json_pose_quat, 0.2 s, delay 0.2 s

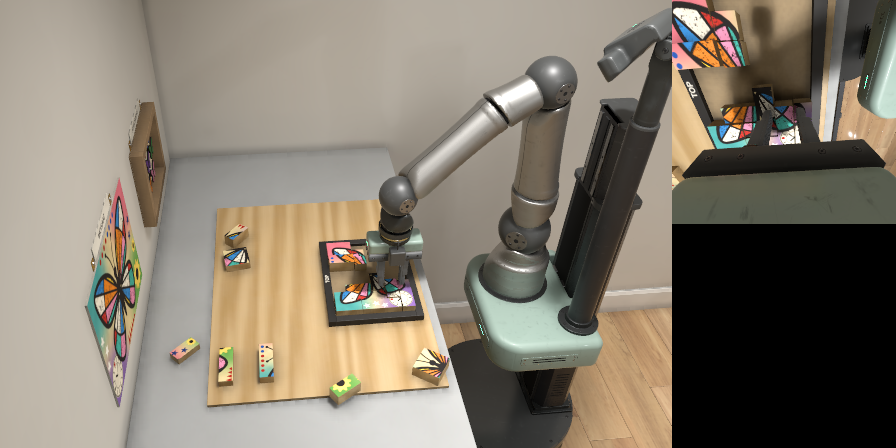R 367 112 54, 1 -1 -100, -100 -1 -1, 34. Base. Camera 597 1153 1066, -8 -77 -63, -100 10 1
{"arm": {"position": [0.367, 0.112, 0.054], "rotation": [0.001, 0.711, -0.703, 0.005], "gripper": 0.034}, "base": [0.000, 0.000, 0.000]}

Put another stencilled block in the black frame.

{"arm": {"position": [0.416, 0.082, 0.084], "rotation": [0.000, 0.746, -0.666, 0.005], "gripper": 0.068}}
